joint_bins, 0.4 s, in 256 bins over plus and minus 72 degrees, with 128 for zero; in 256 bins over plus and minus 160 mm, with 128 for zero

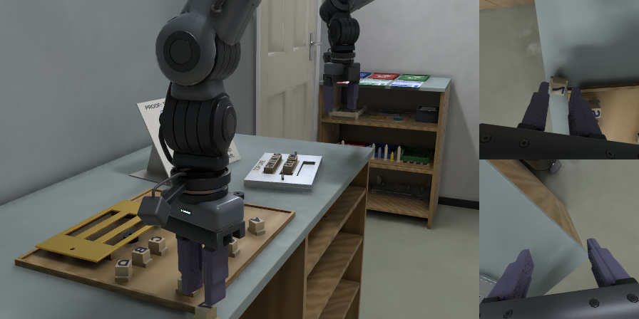R joints 33 70 -72 127 -69 -35 -7, 249 -309 113, 0 0 -100, -59 -81 0, 74. L joints 58 94 -120 88 -29 3 -19, 169 645 52, 0 0 -100, 96 -26 0, 29. Torso joints 578. Base. Camera -116 1145 382, 41 -87 -28, -91 -42 -1

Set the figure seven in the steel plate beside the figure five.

128 128 128 128 128 128 128 201 127 126 127 125 130 130 129 78 128 128 128 128
